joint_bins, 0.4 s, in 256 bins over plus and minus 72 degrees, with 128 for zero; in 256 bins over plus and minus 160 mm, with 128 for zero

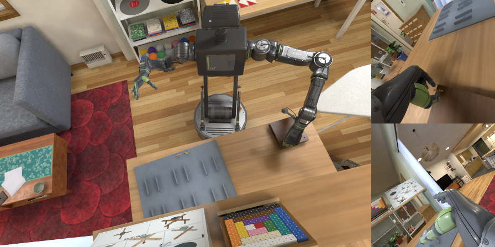R joints -24 26 72 142 86 -49 57, 316 -398 1211, 79 61 -8, 60 -73 32, 96, tips 15 -12 123, 21 106 124, 4 106 125, -13 107 122, -28 104 102. L joints 79 78 -91 98 92 -42 -10, 485 385 933, 1 0 -100, -89 46 0, 10, tips 15 -29 124, 15 -64 125, 7 -44 74, -10 -41 66, -21 -39 60. Torso joints 444. Base. Camera 940 12 2226, -39 -16 -91, -8 99 -14

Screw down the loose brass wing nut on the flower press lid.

128 128 128 128 128 128 128 255 128 128 128 128 128 128 128 128 128 128 128 128 128 128 128 126 126 129 145 70 110 223 26 128 128 128 128 128 128 128 128 128 128 128 128 128 128 128 128 128 128 128
